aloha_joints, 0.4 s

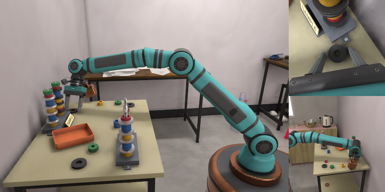R joints 9 42 58 27 78 91, 1057 -63 17, 12 43 -90, 97 -26 0, 66. Camera 669 1002 489, 1 -94 -35, -100 0 -1
[0.161, 0.731, 1.009, 0.464, 1.367, 1.580, 0.60]

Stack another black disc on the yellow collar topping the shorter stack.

[0.162, 0.730, 1.001, 0.464, 1.376, 1.584, 0.37]
